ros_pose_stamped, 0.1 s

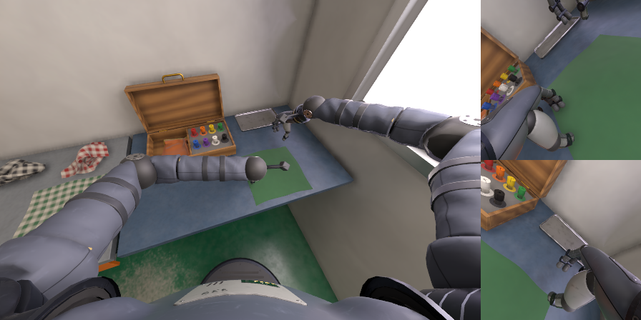R 671 -182 97, 0 0 -100, 91 42 1, 48, tips 15 16 125, 23 78 125, 6 79 125, -10 40 66, -21 40 59. L 501 -46 15, 0 0 -100, -100 -10 0, 49, tips 16 -15 125, 23 -79 125, 7 -79 125, -10 -40 66, -21 -39 60. Base. Head 0 52. Camera 125 -1 593, 62 0 -78, 0 -100 0
right_pose: {position: {x: 0.6713, y: -0.1824, z: 0.0966}, orientation: {x: 0.540, y: 0.842, z: 0.002, w: 0.002}}
right_gripper: {position: 0.0475}
right_thumb: {thumb_x: 0.0154, thumb_y: 0.0158, thumb_z: 0.1246}
right_index: {index_x: 0.0235, index_y: 0.0780, index_z: 0.1254}
right_middle: {middle_x: 0.0062, middle_y: 0.0787, middle_z: 0.1254}
right_ring: {ring_x: -0.0097, ring_y: 0.0405, ring_z: 0.0658}
right_little: {little_x: -0.0212, little_y: 0.0396, little_z: 0.0590}
left_pose: {position: {x: 0.5012, y: -0.0462, z: 0.0155}, orientation: {x: 0.741, y: -0.672, z: 0.000, w: 0.000}}
left_gripper: {position: 0.0487}
left_thumb: {thumb_x: 0.0156, thumb_y: -0.0152, thumb_z: 0.1250}
left_index: {index_x: 0.0235, index_y: -0.0790, index_z: 0.1254}
left_middle: {middle_x: 0.0069, middle_y: -0.0788, middle_z: 0.1250}
left_ring: {ring_x: -0.0098, ring_y: -0.0403, ring_z: 0.0665}
left_little: {little_x: -0.0215, little_y: -0.0391, little_z: 0.0600}
base: {forward: 0.0000, left: 0.0000, turn_left: 0.000}
head: {pan: -0.001, tilt: 0.901}

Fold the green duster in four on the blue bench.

right_pose: {position: {x: 0.6454, y: -0.1655, z: 0.0934}, orientation: {x: 0.540, y: 0.842, z: 0.002, w: 0.000}}
right_gripper: {position: 0.0489}
right_thumb: {thumb_x: 0.0155, thumb_y: 0.0144, thumb_z: 0.1247}
right_index: {index_x: 0.0234, index_y: 0.0789, index_z: 0.1261}
right_middle: {middle_x: 0.0061, middle_y: 0.0792, middle_z: 0.1255}
right_ring: {ring_x: -0.0097, ring_y: 0.0406, ring_z: 0.0659}
right_little: {little_x: -0.0211, little_y: 0.0396, little_z: 0.0592}
left_pose: {position: {x: 0.4924, y: -0.0172, z: 0.0143}, orientation: {x: 0.741, y: -0.672, z: -0.001, w: -0.001}}
left_gripper: {position: 0.0497}
left_thumb: {thumb_x: 0.0146, thumb_y: -0.0142, thumb_z: 0.1239}
left_index: {index_x: 0.0235, index_y: -0.0783, index_z: 0.1255}
left_middle: {middle_x: 0.0065, middle_y: -0.0795, middle_z: 0.1259}
left_ring: {ring_x: -0.0098, ring_y: -0.0404, ring_z: 0.0666}
left_little: {little_x: -0.0213, little_y: -0.0391, little_z: 0.0601}
